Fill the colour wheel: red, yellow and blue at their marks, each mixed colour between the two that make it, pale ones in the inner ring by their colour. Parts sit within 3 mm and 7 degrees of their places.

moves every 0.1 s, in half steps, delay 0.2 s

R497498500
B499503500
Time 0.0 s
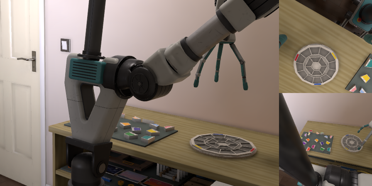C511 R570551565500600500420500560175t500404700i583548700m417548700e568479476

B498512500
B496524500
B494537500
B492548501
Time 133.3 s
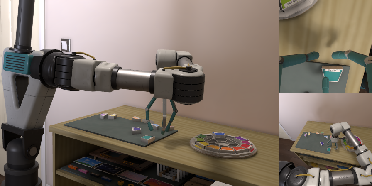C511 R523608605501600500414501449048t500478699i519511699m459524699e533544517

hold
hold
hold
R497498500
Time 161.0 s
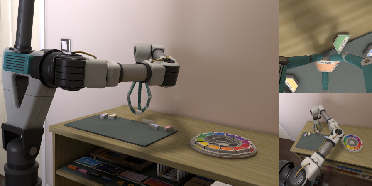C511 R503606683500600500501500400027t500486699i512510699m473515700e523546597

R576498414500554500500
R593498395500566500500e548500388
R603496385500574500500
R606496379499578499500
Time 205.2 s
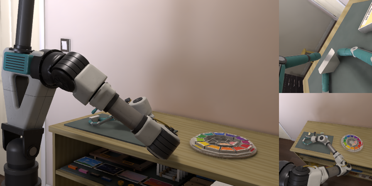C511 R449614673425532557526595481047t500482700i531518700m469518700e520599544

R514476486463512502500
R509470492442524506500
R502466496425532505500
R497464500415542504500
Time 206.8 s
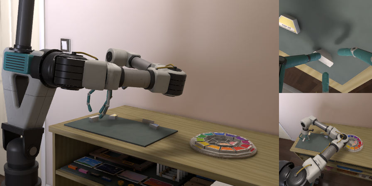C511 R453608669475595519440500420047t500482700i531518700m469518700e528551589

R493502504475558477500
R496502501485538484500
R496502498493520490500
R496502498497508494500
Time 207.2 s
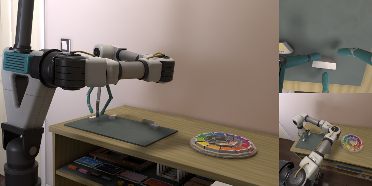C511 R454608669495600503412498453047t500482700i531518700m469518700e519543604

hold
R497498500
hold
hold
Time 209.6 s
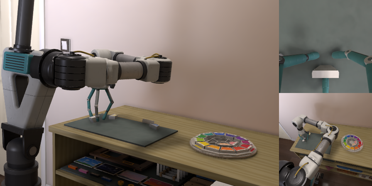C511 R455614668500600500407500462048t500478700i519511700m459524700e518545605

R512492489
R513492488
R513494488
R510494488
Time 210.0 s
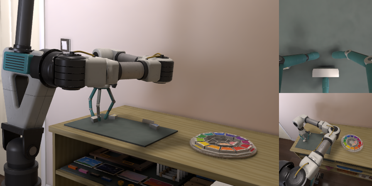C511 R457613666500600500407500462048t500478700i519511700m459524700e519544603

R507494490
R503492494
R496492501
R486490508
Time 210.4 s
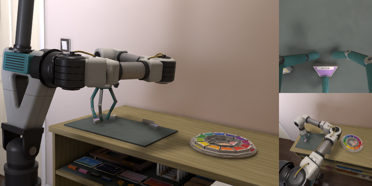C511 R459613664500600500407500462048t500478700i519511700m459524700e521544601

R480492514
R477494516
R478498515
R481500512
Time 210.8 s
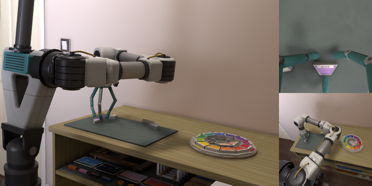C511 R458611666500600500407500462048t500478700i519511700m459524700e520543603

hold
hold
hold
hold
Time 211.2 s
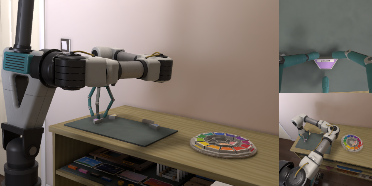C511 R456611668500600500407500462048t500478700i519511700m459524700e518543605

R493504501
R490510504
R490518504
R494520503
R497520500
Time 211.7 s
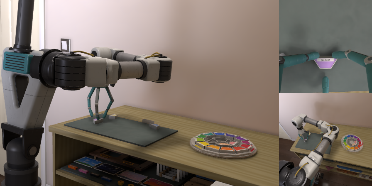C511 R455613668500600500407500462048t500478700i519511700m459524700e518544606

R497516500
hold
R497504500500498500500
hold
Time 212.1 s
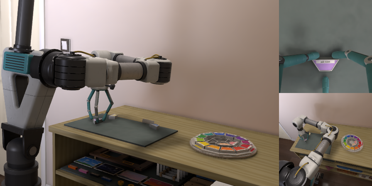C511 R454616668500600500407500462048t500478700i519511700m459524700e517546606

hold
hold
Rt500506500i495497500m508495500
hold
Rt500505500i495497500m508495500
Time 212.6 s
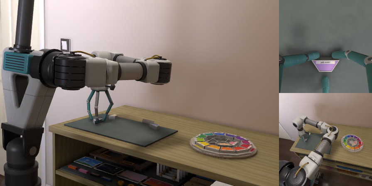C511 R454617668500600500408500461048t500478700i519511700m459524700e517546606

Rm507496500
Rm507496500
Rm506496500
hold
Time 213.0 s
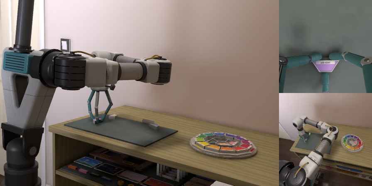C511 R454617668500600500408500461031t500484700i514508700m470517700e517546606

Rm503498500
Rm505498499
Rt500501499m506498498
Ri499500500m506497498
Ri498501500
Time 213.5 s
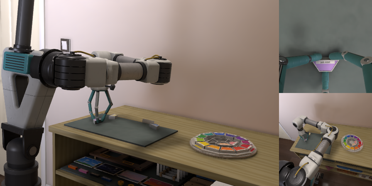C511 R454617668500600500408500461028t500484700i514507700m474515700e517546606

Rt500502499i496502499
Rt500502500i495502499m505496499
R497486500i495502499m505495499
R497468500
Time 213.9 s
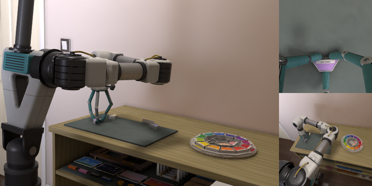C511 R454617668500600500408500461028t500485699i514507700m475515699e517546606

R500450497
R507440493
R510448493
R507466496
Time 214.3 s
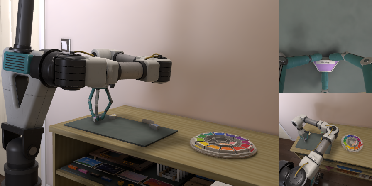C511 R454613668500600500408500461027t500485699i513509700m473514700e517544606

R501484499
hold
hold
R504498496
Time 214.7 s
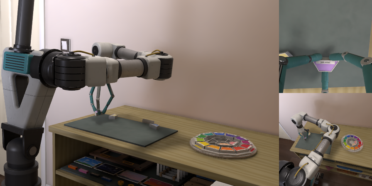C511 R456606668500600500408500461027t500485700i513509699m473514700e518541605

R517498492500496500500
R543498481500490500500
R573498469500482500500
R607498456500476500500
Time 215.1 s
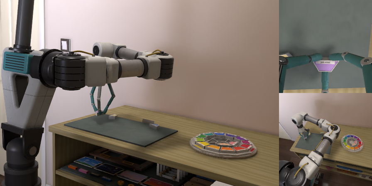C511 R458606667500600500408500460027t500485699i513509699m473514700e519541604

R630498445500470500500e562500385
R644498440500466500500e559498374
R649498438499466499500
R650498437499464499500
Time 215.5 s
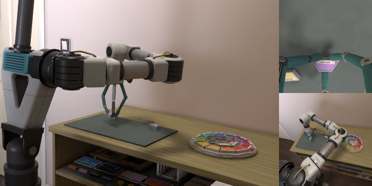C511 R476606660499600500415500448027t500485700i513509699m473514700e527542591

R650498437499464499500
R650498437499464499500
R651498438500464500500
R651496438501464499500
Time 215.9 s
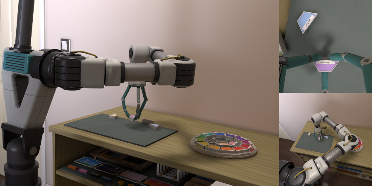C511 R504606648499600500429499430027t500485700i513509699m473514700e536542566

R653496437501464499500
R651496436500464497500
R650498437499464499500e502496429
R650498437499464499500e500494442
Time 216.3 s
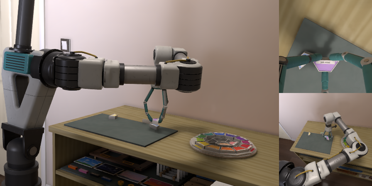C511 R527606639499600500442500418027t500485700i513509699m473514700e537542553

R650498437499464499500e498494452
R650496437500464497500
R650496437500464497500
R651498436501464499500
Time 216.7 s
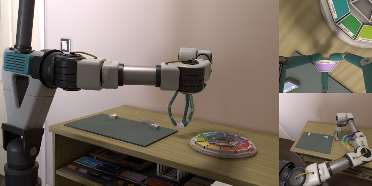C511 R553607629499600500460499408027t500485700i513509699m473514700e538541542

R651500438501464499500
R649502438501466499500
R640506441500466497500
R617510449500472497500
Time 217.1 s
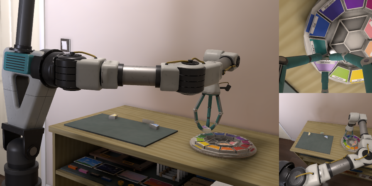C511 R578607618499600500480500402027t500485700i513509699m473514700e537541539

R591512460500476497500
R556508474
R529506487500492497500
hold
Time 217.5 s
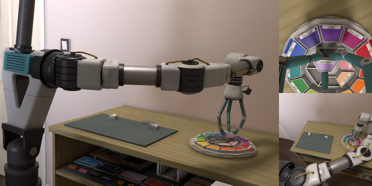C511 R598609610499600500495500400027t500485700i513509699m473514700e538542543

hold
hold
R497496500499500499500
hold
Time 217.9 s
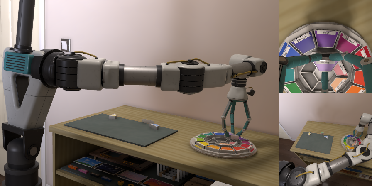C511 R601610609500600500497500400027t500485700i512509699m473514700e538542545

hold
R496502501
R496510501
R496520501
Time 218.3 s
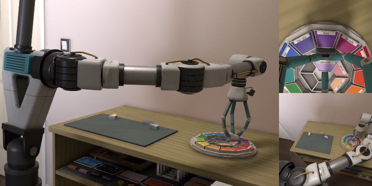C511 R601610609500600500497500400027t500485700i512509699m473514700e538542545

R496524498
R496524498
R496518498
R497510500
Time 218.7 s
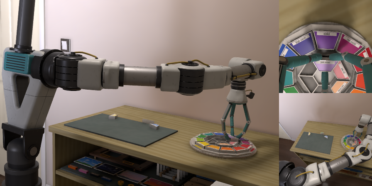C511 R601614609500600500497500400027t500485700i512509699m473514700e538543545

hold
hold
hold
hold
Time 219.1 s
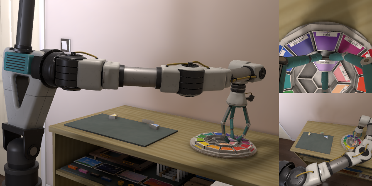C511 R601616609500600500497500400027t500485699i512509699m473514700e538544545

hold
hold
R494494500
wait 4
Rt500495499i505503499m493504500
Rt500497499i504502499
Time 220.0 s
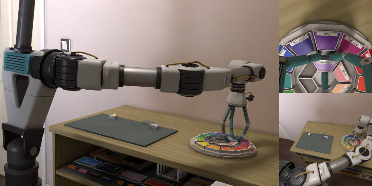C511 R601616609500600500497500400027t500485699i512509699m473514700e538544545

Rt500497499i504502499m493504500
Rt500496500i504502500m496503500
Rt500496501i503501501m500501500
Ri502500501
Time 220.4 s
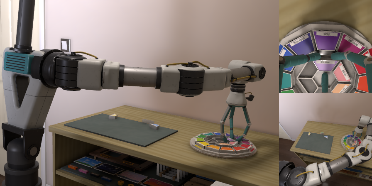C511 R601616609500600500497500400038t500481698i516511698m466518700e538544545

hold
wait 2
R496490498
R496482498
R491468503
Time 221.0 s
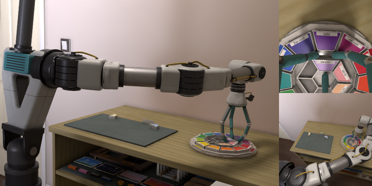C511 R601616609500600500497500400042t500478699i519511699m467519700e538544545

R483460511
R461456529499500501500
R438458548496500504500
R411468571494500506500
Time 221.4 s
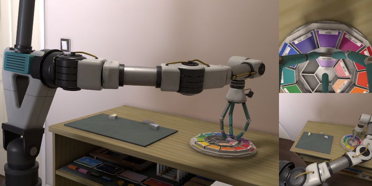C511 R599611610500600500497500400042t500478699i519511699m467519700e538543545

R392478587493498507500e500492550
R380488595491498508500e497494558
R376494599491498508500
R375496600491500508500
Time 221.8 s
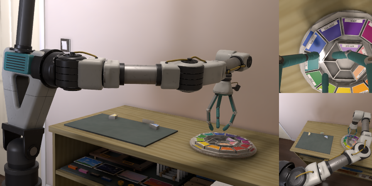C511 R585607622497600496498496400042t500478699i519511699m467519700e538541549

R373496599491500508500
R373496599493500507500
R373498599494500508500
R375498600494500508500
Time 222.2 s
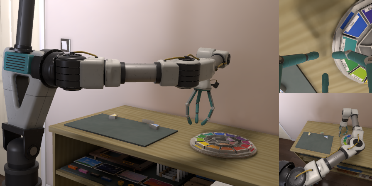C511 R565606638493599491499491400042t500478699i519511699m467519700e537540560

R375498600493498510500
R373498599491498508500
R375500598491498508500
R376506596493500507500
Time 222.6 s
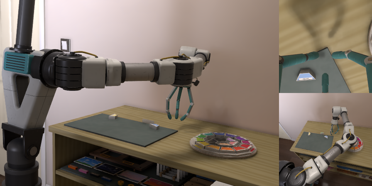C511 R544606655488598487500487401042t500478699i519511699m467519700e533541575

R383512592493500507500
R399518580494500506500
R421520562496500504500
R448518538
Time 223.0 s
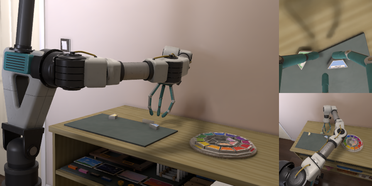C511 R524608671484597482501482402042t500478699i519511699m467519700e526543593

R471512519500500503500
R487506507
hold
hold
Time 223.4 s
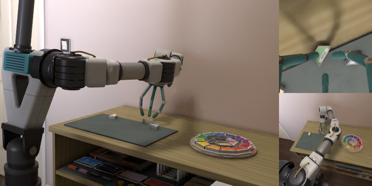C511 R515611677482596480501480402042t500478699i519511699m467519700e520545602

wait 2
Rt500493500m507497500
hold
Rt500493500m507497500
Rt500493500m506496500
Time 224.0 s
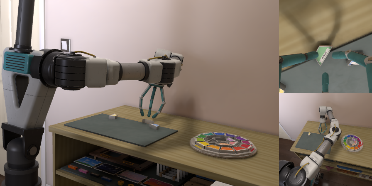C511 R515611677482596481501481402043t500474699i519511699m470517700e520545602

Rt500493500m506496500
Rt500494500m506496500
hold
hold
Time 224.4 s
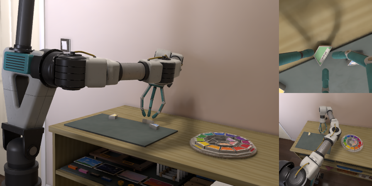C511 R515611677482596481501481402042t500465699i519511699m478513700e520545602

hold
R496504498497498497500
R493512498
R492520497497498497500
R492524494
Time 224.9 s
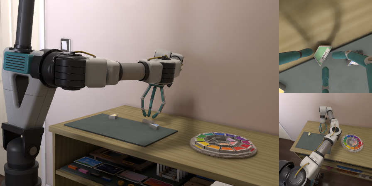C511 R515611677482596481501480402042t500463699i519511699m481511700e520545602

R493522493499500499500
R494518494
R496510496
hold
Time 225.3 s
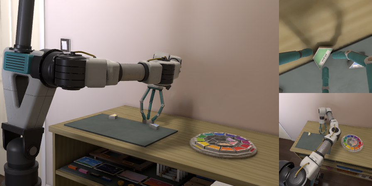C511 R514615677483596479502479402042t500463699i519511699m481511700e520547602

hold
R497498500
hold
hold
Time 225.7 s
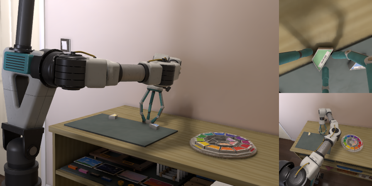C511 R514617676484596479502479402042t500463699i519511699m481511700e520548602

hold
Rt500507500i495497500m506497500
hold
Rt500507500i495497500
hold
Rt500503500
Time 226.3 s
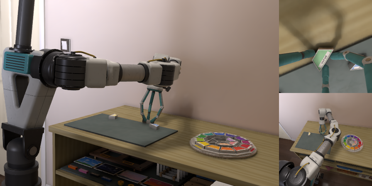C511 R514617676484596479502479402030t500469700i515509699m486508700e520548602

Rt500504500m501499500
Rt500505499i499498500m501498499
Rt500505499i499497500m501497499
Rt500505499i498496500m501496499
Rt500505499i498495500m501495499
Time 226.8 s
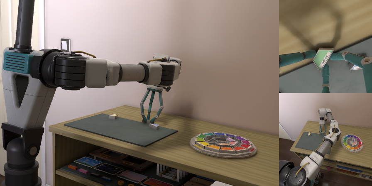C511 R514617676484596479502479402028t500471700i514509700m487509700e520548602

Ri498495499
Rt500505498i498495498m502494498
Ri499495498m502494499
hold
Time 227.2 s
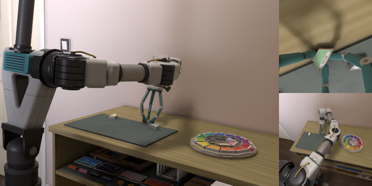C511 R514617676484596479502479402027t500471700i513508700m486508699e520548602

R496486498
R496466498
R500448494
R504438490
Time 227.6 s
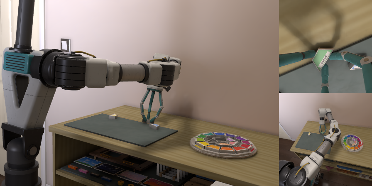C511 R514616676484596479502479402027t500470699i513507699m487507699e520548602

R507446487
R506464492
hold
hold
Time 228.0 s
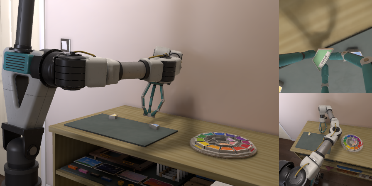C511 R516607675484596479502479402027t500470699i513507699m487507699e521543601

hold
hold
R500496494499504499500
R506496489499510496500
R522496471499526493500
